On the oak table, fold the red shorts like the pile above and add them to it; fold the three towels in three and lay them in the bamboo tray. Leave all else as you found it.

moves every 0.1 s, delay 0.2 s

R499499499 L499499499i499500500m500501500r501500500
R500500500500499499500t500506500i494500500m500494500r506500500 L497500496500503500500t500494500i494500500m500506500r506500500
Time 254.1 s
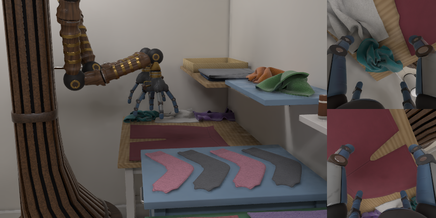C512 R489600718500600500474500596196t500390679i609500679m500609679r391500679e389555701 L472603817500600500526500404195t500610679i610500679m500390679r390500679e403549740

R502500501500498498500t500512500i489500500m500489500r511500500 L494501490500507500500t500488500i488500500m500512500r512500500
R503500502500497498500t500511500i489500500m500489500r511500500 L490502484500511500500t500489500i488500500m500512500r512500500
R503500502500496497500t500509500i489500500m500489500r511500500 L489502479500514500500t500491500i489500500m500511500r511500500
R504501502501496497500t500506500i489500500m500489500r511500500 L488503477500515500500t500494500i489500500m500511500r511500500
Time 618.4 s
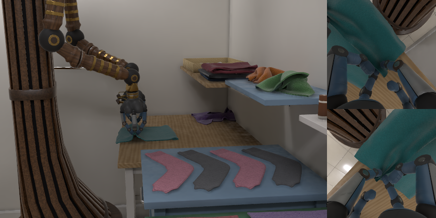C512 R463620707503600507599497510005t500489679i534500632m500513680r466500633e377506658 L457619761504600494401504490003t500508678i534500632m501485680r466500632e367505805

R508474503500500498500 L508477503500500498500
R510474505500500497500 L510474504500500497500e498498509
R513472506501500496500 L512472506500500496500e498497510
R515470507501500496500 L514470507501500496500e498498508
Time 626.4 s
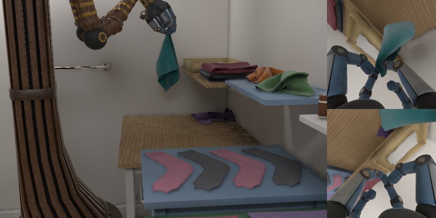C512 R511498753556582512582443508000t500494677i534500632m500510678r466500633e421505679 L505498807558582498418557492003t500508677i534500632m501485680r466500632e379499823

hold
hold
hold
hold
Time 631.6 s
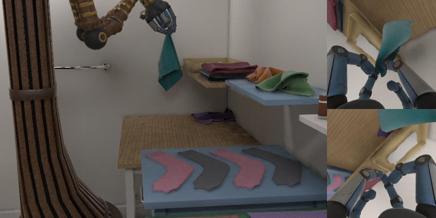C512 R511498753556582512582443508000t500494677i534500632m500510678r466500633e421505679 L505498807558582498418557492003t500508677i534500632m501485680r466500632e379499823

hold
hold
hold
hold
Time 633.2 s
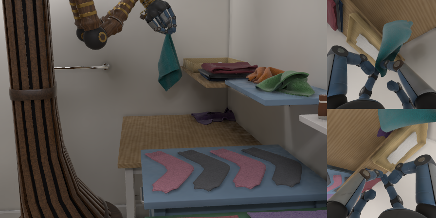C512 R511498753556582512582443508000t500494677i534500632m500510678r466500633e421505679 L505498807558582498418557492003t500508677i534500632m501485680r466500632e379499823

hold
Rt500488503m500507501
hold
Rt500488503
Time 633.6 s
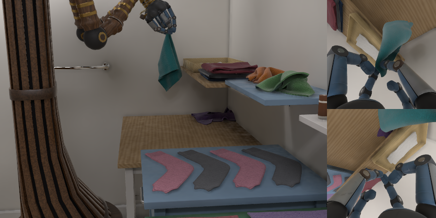C512 R511498753556582512582443508000t500493677i534500632m500510678r466500633e421505679 L505498807558582498418557492003t500508677i534500632m501485680r466500632e379499823

Rt500488502m500507501
Rt500488501m500507500
Rt500488501m500507500
Rt500495499m500507500
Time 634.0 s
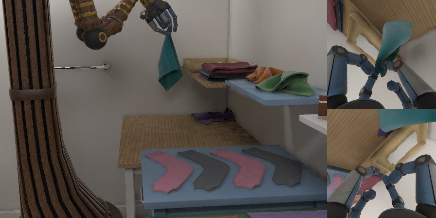C512 R511498753556582512582443508022t500477680i534500632m500518679r466500633e421505679 L505498807558582498418557492003t500508677i534500632m501485680r466500632e379499823

Rt500501498m500507500
Rt500504497m500507500
Rt500504497
Rt500502498
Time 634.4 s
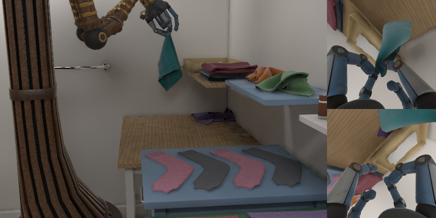C512 R511498753556582512582443508036t500470679i534500632m500525679r466500633e421505679 L505498807558582498418557492003t500508677i534500632m501485680r466500632e379499823

hold
hold
R499500497
R498500495504501499500
R497501492508501499500
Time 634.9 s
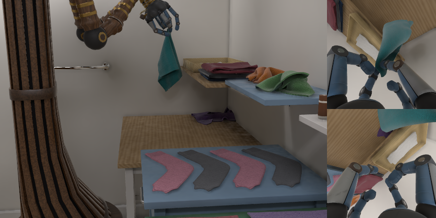C512 R511498753556582512582443508037t500473677i534500632m500530679r466500633e421505679 L505498807558582498418557492003t500508677i534500632m501485680r466500632e379499823

R495504487510502500500
R493506483510502500500
R492508480510502500500
R491510478510502500500
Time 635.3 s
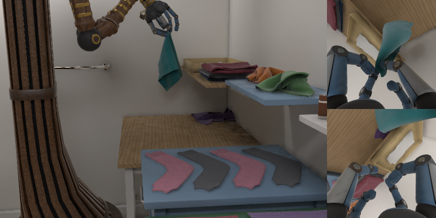C512 R509500749557580522582442498037t500473677i534500632m500530679r466500633e412507673 L505498807558582498418557492003t500508677i534500632m501485680r466500632e379499823

R489512476510502499500
R488513476509502499500
R488514477509502500500
R488514478510502500500
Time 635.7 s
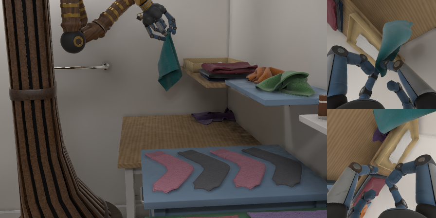C512 R505505740557576531581443487037t500473677i534500632m500530679r466500633e394508664 L505498807558582498418557492003t500508677i534500632m501485680r466500632e379499823

R487514480510502499500
R487515483510502499500
R486518486512503499500
R485520488515503500500
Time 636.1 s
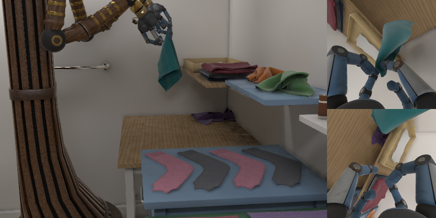C512 R500511732559570540581446477037t500473677i534500632m500530679r466500633e375505657 L505498807558582498418557492003t500508677i534500632m501485680r466500632e379499824

R483523488516503500500
R482526488516503499500
R481528489517503499500
R481530490517504499500
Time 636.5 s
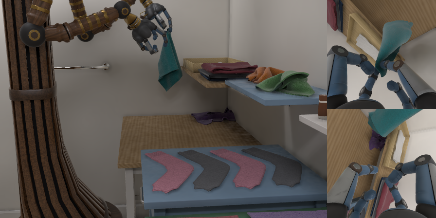C512 R493521728561560552579453461037t500473677i534500632m500530679r466500633e355498651 L505498807558582498418557492003t500508677i534500632m501485680r466500632e379499824

R482530491516504499500
R482529492516503499500
R484526494516503500500
R487523495516503500500e506492461
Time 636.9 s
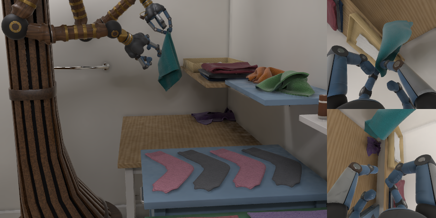C512 R485533725564545562577464447037t500473677i534500632m500530679r466500633e344491641 L505498807558582498418557492003t500508677i534500632m501485680r466500632e379499824

R490518497512503499500e512495464
R493514498509502499500e517497465
R493511500507501500500e524497463
R494508502506501500500e530496460
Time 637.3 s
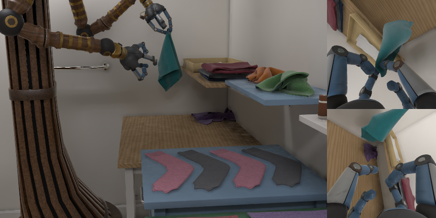C512 R481541723567532567574475438037t500473677i534500632m500530679r466500633e348488625 L505498807558582498418557492003t500508677i534500632m501485680r466500632e380499824

R495504503504501499500e534496462
R496504502503501499500e537496464
R497505500502501500500e538496468
R498507499501501501500e533497476
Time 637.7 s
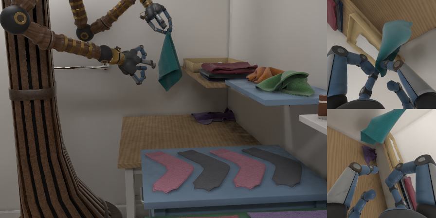C512 R480544725568527568573479435037t500473677i534500632m500530679r466500633e363486608 L505498807558582499418557492003t500508677i534500632m501485680r466500632e379499824

R497507500502501500500e526498485
R497505502503501500500e522499489
R496503503503500500500e524499490
R494508505506501499500e530501492
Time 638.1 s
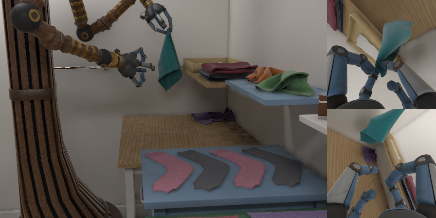C512 R479547725569526568572482433037t500473677i534500632m500530679r466500633e376485599 L505498806558582499418557492003t500508677i534500632m501485680r466500632e379499824

R492513507509502499500e533504497
R492513508511502500500e531506502
R494511507511502500500
R495508506511502500500
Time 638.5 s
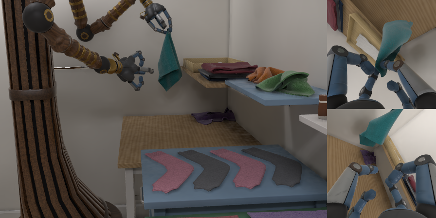C512 R477551727570517569571490430037t500473677i534500632m500530679r466500633e389486597 L505498806558582499418557492003t500508677i534500632m501485680r466500632e379499824

R496506504510502499500
R497503502506502499500
hold
hold
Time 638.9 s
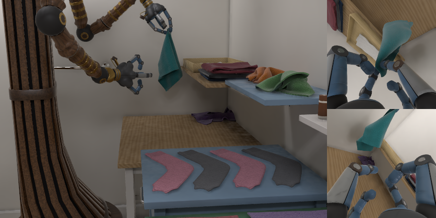C512 R475554729572507569569500428037t500473677i534500632m500530679r466500633e397489600 L505498807558582499418557492003t500508677i534500632m501485680r466500632e379499824

hold
hold
hold
hold
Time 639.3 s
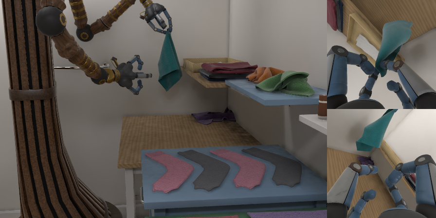C512 R475554729572507569569500427037t500473677i534500632m500530679r466500633e396489600 L505498806558582499418557492003t500508677i534500632m501485680r466500632e379499824

hold
R499499500
hold
hold
hold
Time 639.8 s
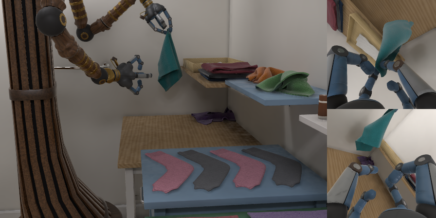C512 R475554729572507569569500427037t500473677i534500632m500530679r466500633e396489600 L505498807558582499418557492003t500508677i534500632m501485680r466500632e379499824

hold
hold
hold
hold
